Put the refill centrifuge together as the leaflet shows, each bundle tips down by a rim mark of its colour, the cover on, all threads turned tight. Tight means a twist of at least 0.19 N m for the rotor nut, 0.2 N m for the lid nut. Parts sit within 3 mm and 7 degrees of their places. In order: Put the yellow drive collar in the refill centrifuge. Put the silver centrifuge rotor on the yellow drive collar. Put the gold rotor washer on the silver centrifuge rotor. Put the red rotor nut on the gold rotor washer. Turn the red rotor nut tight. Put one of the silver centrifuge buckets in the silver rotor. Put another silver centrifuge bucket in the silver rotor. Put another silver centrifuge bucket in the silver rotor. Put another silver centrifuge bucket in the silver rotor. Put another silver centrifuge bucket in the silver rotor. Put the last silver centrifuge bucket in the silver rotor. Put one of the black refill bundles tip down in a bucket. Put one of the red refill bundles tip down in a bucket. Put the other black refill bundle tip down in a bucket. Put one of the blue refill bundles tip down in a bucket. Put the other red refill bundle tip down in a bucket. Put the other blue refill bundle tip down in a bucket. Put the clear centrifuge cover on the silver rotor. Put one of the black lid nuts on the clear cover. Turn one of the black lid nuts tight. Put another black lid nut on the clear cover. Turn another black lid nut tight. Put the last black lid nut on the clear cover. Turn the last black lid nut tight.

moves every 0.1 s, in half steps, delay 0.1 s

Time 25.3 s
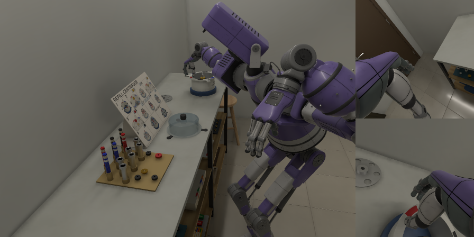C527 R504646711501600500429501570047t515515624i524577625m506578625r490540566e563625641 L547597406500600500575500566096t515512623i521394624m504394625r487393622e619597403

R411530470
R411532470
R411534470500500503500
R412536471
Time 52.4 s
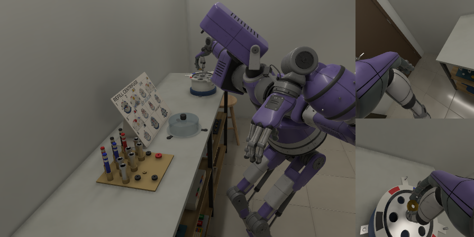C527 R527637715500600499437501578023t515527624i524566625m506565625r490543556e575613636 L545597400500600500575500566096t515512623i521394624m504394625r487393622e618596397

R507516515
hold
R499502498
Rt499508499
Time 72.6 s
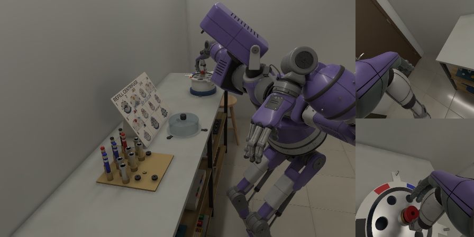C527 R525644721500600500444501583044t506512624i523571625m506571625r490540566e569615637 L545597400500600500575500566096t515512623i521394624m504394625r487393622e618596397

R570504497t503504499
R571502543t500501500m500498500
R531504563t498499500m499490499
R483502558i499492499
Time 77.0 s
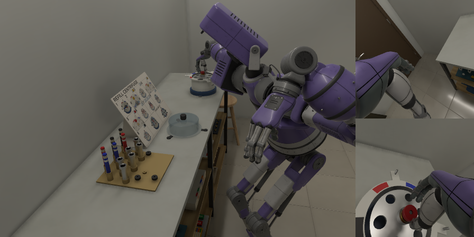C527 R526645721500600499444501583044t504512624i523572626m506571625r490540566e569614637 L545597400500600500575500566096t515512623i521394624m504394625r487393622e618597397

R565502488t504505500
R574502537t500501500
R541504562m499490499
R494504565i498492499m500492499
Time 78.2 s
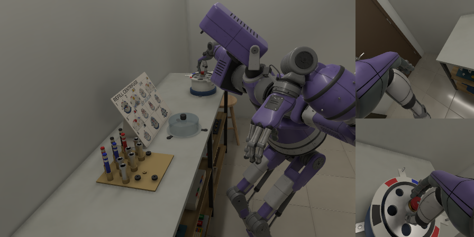C527 R532644716499600501443499582042t516523624i525578626m508581627r490540566e579618634 L545597400500600500575500566096t515512623i521394624m504394625r487393622e618596397

R455500537t499499500i499494499m499497499
R423500485i500499500m500499500
R444498447m500501500
R486498426t513508500
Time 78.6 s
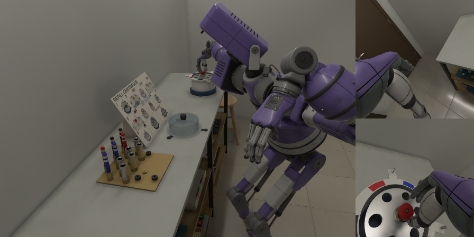C527 R528645724501600499444501583041t504515624i523571625m506571625r490540566e568612638 L545597400500600500575500566096t515512623i521394624m504394625r487393622e618596397

R540502454t510511500m500501500
R579502511t502503500
R560502539t499500500
R506504529m498488498
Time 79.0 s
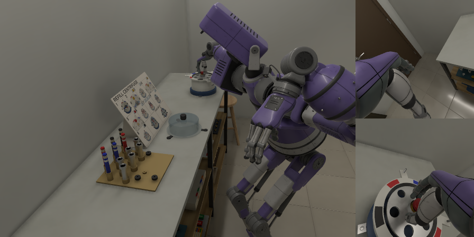C527 R530644715499600501443499582039t517523624i524573626m508582627r490540566e579618634 L545597400500600500575500566096t515512623i521394624m504394625r487393622e618596397

R475504513t499499500i497492499
R477502503i498494499m500499500
Ri500499500
hold
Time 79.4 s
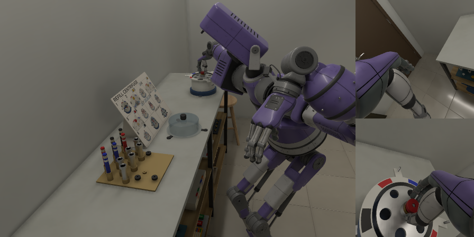C527 R529645719500600500444500583033t515522624i523571625m506571625r490540566e574616636 L545597400500600500575500566096t515512623i521394624m504394625r487393622e618596397

hold
hold
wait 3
R498500501
hold
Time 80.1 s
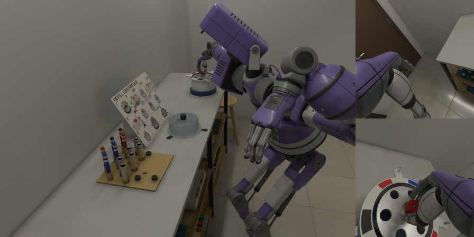C527 R529645719500600500444500583034t515522624i524571625m506571625r490540566e574616636 L545597400500600500575500566096t515512623i521394624m504394625r487393622e618596397

hold
hold
Rt500504500i500495500m500495500
R502500499
Rt500501500i500494500m500495500
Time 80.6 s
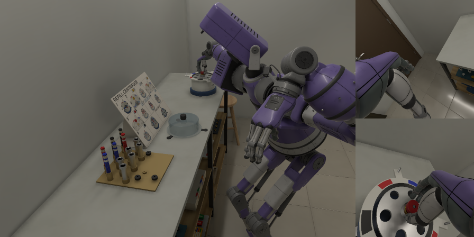C527 R529645720500600500444500583031t515523624i524569626m506569625r490540566e574616636 L545597400500600500575500566096t515512623i521394624m504394625r487393622e618596397

Rt500499500i500494500m500495500
Ri500494500m501500500
Rt500506499i499497499m500497499
Rt501518496i499493497m500493497r500500498
Rt502528491i498488495m499487494r500500497
Rt501521494i498489496m499490496r500500497
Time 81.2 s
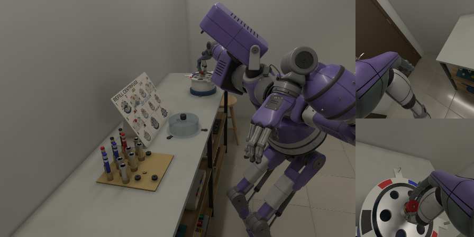C527 R529645719500600500444500583025t515525624i524564625m506566625r490540565e574616636 L545597400500600500575500566096t515512623i521394624m504394625r487393622e618596397

Rt501519495i498490497r500500497
Rr500500497
Rr500500497
hold
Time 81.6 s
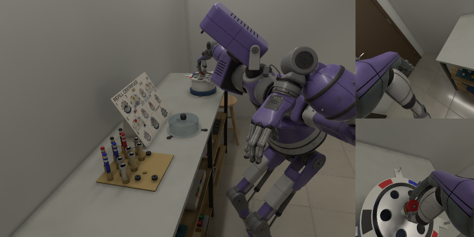C527 R529645719500600500444500583024t515526624i523564625m506565625r490540561e574616636 L545597400500600500575500566096t515512623i521394624m504394625r487393622e618596397

Rt501520494r500501497
hold
Rt501522493i499489496m500490496r500501498
Rr500501498
Ri498488496m500489496
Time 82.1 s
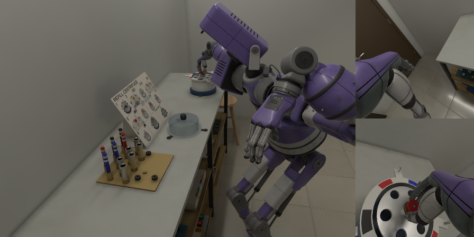C527 R529645719500600500444500583023t515526624i524564625m506565625r490542557e574616636 L545597400500600500575500566096t515512623i521394624m504394625r487393622e618596397

Rt501523493r500501499
R500500500500506500500t501524492r500501500
R500500500500518500500
R501500502500526500500t501525492i498487496m500488495
R501500502500528500500t502525492
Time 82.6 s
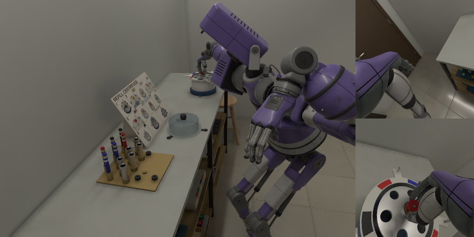C527 R529645719500600500449500586023t514526624i524564625m506565625r490543556e575616635 L545597400500600500575500566096t515512623i521394624m504394625r487393622e618596397

R501500502500528500500t504527491i498487496m500487495
R501500502500526500500t506528490m500486494
R501500502500524500500m499486494
R503500500500522500500t509528491
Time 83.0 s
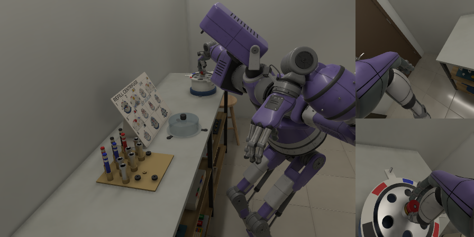C527 R529645719499600500468500595022t510526624i524562625m507566625r490543556e575617635 L545597400500600500575500566096t515512623i521394624m504394625r487393622e618596397

R503500500500520500500
R504500502500514500500t512527491
R504500502499510498500
R503500500499510498500
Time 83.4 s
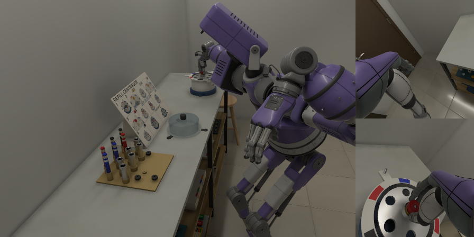C527 R529645719499600500480500598022t509526624i524562625m506566625r490543556e575617635 L545597400500600500575500566096t515512623i521394624m504394625r487393622e618596397

R500500500500500500500t512528490
hold
Rt513528490
hold
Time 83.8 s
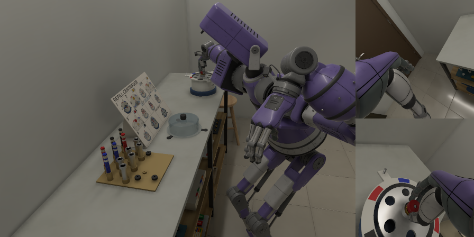C527 R529645719499600500481500598022t510527624i524562625m506566625r490543556e574617635 L545597400500600500575500566096t515512623i521394624m504394625r487393622e618596397

hold
Rt513525492m500487494
Rt506512498i499495499m500494498
Rt499500500i500501500m499500500
Rt500499500m499501500
Rt501499500i500502500m500501500
Rt501498500i500502500m500502500
Rt501497500i500504500m500504500
R500500500t503496500i499508500m500505500r500498504
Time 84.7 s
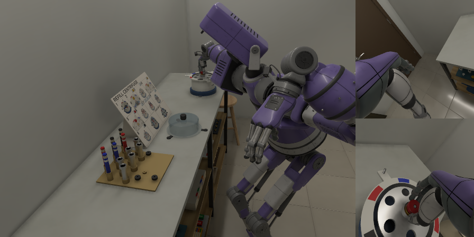C527 R529645719499600500482500598028t510523624i525565625m506568625r490543556e574617635 L545597400500600500575500566096t515512623i521394624m504394625r487393622e618596397

Rt504497500i499506500m501503500r500497506
Rt504499500r500498507
Rr500500506
R497478497t501501500r500500504
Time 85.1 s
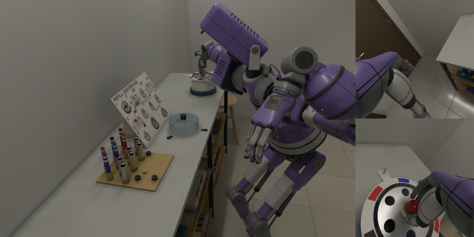C527 R529645719499600500482500598037t514520624i524572625m507572625r490540563e574617635 L545597400500600500575500566096t515512623i521394624m504394625r487393622e618596397

R495448491500498500500
R483442467500494500500
R471456436500490500500
R462476415500488500500
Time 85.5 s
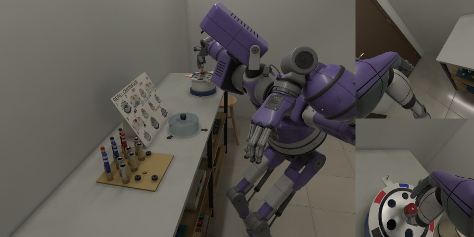C527 R527636716499600500480500598036t515521624i524572625m507572625r490540566e575614636 L545597400500600500575500566096t515512623i521394624m504394625r487393622e618596397

R454490406500486500500
R454498406497486500500
R453500401497486500500
R454500403497486500500e511510494
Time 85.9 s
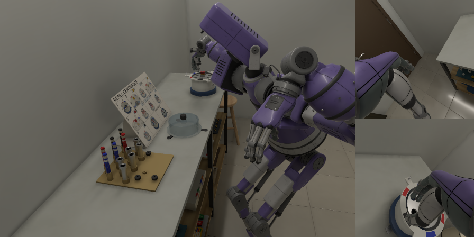C527 R516633694499600501469499595036t515521624i524572625m507572625r490540566e580619633 L545597400500600500575500566096t515512623i521394624m504394625r487393622e618596397

R454500406497486500500
R453500404497486500500
R451500403497486500500
R453500404497486500500
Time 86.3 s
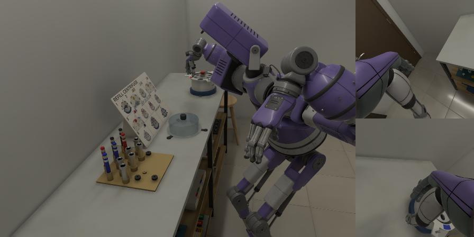C527 R507633673499600501459499591036t515521624i524572625m507572625r490540566e581621633 L545597400500600500575500566096t515512623i521394624m504394625r487393622e618596397

R452498400498484501500
R453500404500484500500
R454500406499486498500e473470514
R453498404497486500500e470458517
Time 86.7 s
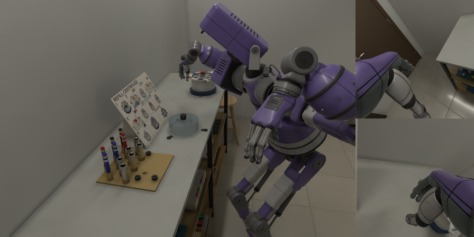C527 R496632652499600501449499586036t515521624i524572625m507572625r490540566e576621634 L545597400500600500575500566096t515512623i521394624m504394625r487393622e618596397

R453498404497486500500
R453500401497484500500
R453498404500486500500
R453498404500486500500
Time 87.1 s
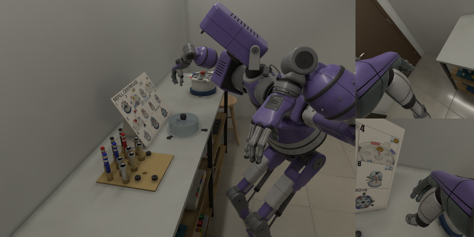C527 R486632630500600500440500580036t515521624i524572625m507572625r490540566e567615637 L545597400500600500575500566096t515512623i521394624m504394625r487393622e618597397

R454498403500486500500
R454498406497486500500
R454498406497486500500
R453498404500484500500
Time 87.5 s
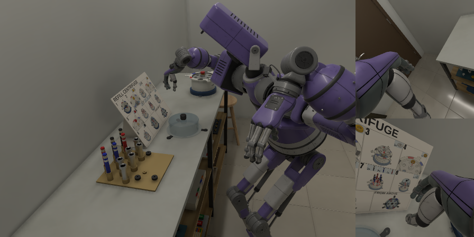C527 R476632609500600500432500574036t515521624i524572625m507572625r490540566e549609638 L545597400500600500575500566096t515512623i521394624m504394625r487393622e618597397

R454500403500484500500
R454500403498486501500
R454498406498486501500
R454498406500486500500
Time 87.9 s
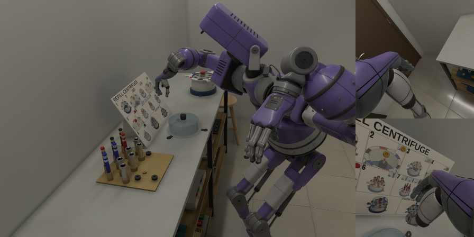C527 R465632588500600500425500566036t515521624i524572625m507572625r490540566e529599634 L545597400500600500575500566096t515512623i521394624m504394625r487393622e618597397

R454498406499486498500
R454498403497486500500
R454498403498486501500e427470439
R454498406498486501500e432478436
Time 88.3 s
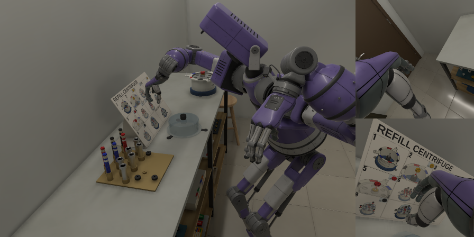C527 R455631567500600500418500557036t515521624i524572625m507572625r490540566e510590622 L545597400500600500575500566096t515512623i521394624m504394625r487393622e618597397

R454498406498484501500e439478431
R453498404501484502500e441480424
R454500406501486502500e448484424
R455512407498486501500e454494424
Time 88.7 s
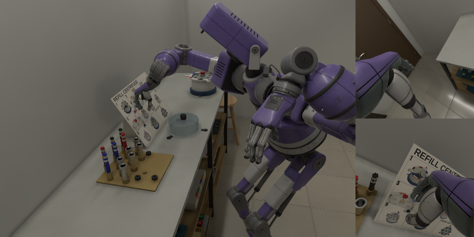C527 R445631546500600501412500548036t515521624i524572625m507572625r490540566e496585607 L545597400500600500575500566096t515512623i521394624m504394625r487393622e618596397

R458530410498486501500e459506428
R462550425498488501500
R470566442498492501500
R481566461498494501500
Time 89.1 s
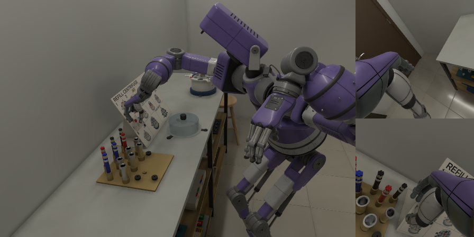C527 R436639528501600500408501539036t515521624i524572625m507572625r490540566e487585590 L545597400500600500575500566096t515512623i521394624m504394625r487393622e618597397

R489556480
R495536494
hold
R501502502
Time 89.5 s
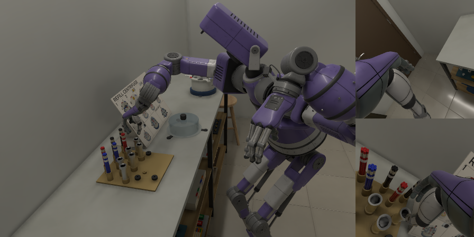C527 R434649523500600500407500538036t515521624i524572625m507572625r490540566e484590584 L545597400500600500575500566096t515512623i521394624m504394625r487393622e618597397

hold
hold
R503508500
R506520498501498502500
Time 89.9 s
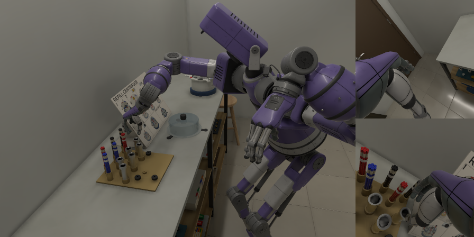C527 R434649523500600499407500538036t515521624i524572625m507572625r490540566e484590585 L545597400500600500575500566096t515512623i521394624m504394625r487393622e618597397

R506528498
R504530499e498520501
R503530500
R500528500
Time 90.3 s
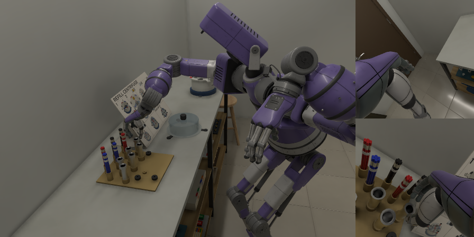C527 R436655523500600500407500537036t515521624i524572625m507572625r490540566e483592584 L545597400500600500575500566096t515512623i521394624m504394625r487393622e618596397

R500516500
R500506500
hold
hold
Ri500499500m500499500
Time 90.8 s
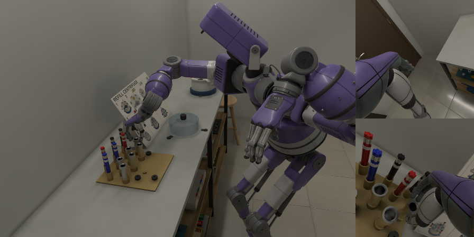C527 R435658523499600500407499537036t515521624i524572625m507572625r490540566e483594584 L545597400500600500575500566096t515512623i521394624m504394625r487393622e618596397

Rt500504500i500495500m500495500
hold
Rt500504500i500495500m500495500
Rt500503500i500495500m500495500
Rt500499500i500495500m500494500
